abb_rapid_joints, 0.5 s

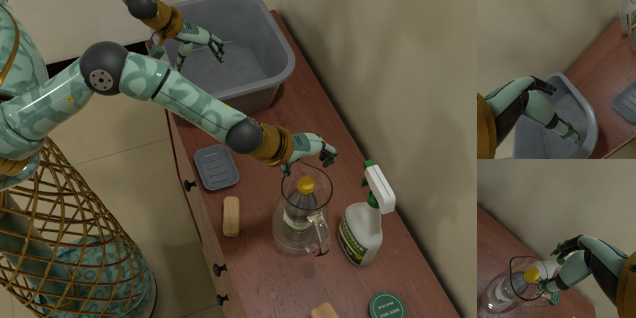R joints 129 4 -29 76 -100 29 104, 550 -309 293, 15 1 -99, 99 -5 15, 56, tips 12 5 105, 18 73 106, 3 74 105. L joints 135 -1 32 102 84 32 -77, 457 42 245, 0 0 -100, -100 0 0, 81, tips 13 10 103, 18 -89 104, 3 -89 105. Torso joints 784. Camera 273 -723 1042, 19 52 -83, 94 -34 0
T_ROB_R: MoveAbsJ [128.9,4.1,-29.4,76.2,-100.1,28.7,103.9], vmax, fine, tool0;
T_ROB_R: g_MoveTo 55.9;
T_ROB_R: Set_thumb [12.4,5.0,104.6];
T_ROB_R: Set_index [18.1,73.5,105.5];
T_ROB_R: Set_middle [3.0,73.5,105.4];
T_ROB_L: MoveAbsJ [134.6,-1.3,32.2,102.4,84.0,31.9,-77.0], vmax, fine, tool0;
T_ROB_L: g_MoveTo 80.6;
T_ROB_L: Set_thumb [12.7,10.3,103.3];
T_ROB_L: Set_index [17.8,-89.0,104.3];
T_ROB_L: Set_middle [3.4,-89.5,105.3];
Set_torso [784.3];

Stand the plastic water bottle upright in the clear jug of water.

T_ROB_R: MoveAbsJ [131.9,1.1,-34.4,75.3,-104.9,34.2,111.8], vmax, fine, tool0;
T_ROB_R: g_MoveTo 56.3;
T_ROB_R: Set_thumb [12.5,4.5,104.6];
T_ROB_R: Set_index [18.0,73.8,105.5];
T_ROB_R: Set_middle [3.0,73.8,105.4];
T_ROB_L: MoveAbsJ [134.4,-1.4,32.2,102.1,84.2,31.9,-77.3], vmax, fine, tool0;
